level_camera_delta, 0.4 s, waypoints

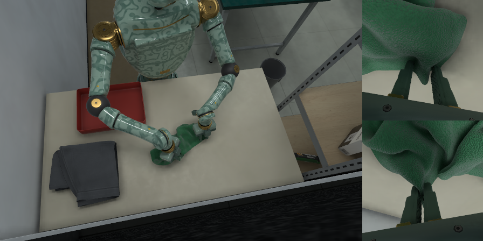R 42 1065 237, 36 92 -15, 39 0 92, 6. L 185 1117 355, 9 97 -24, 94 0 35, 28. Base. Camera 1136, 5 93 37, 100 -6 0

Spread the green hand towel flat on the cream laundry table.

R500500500500500500499 L499500499500500499497 B500500500
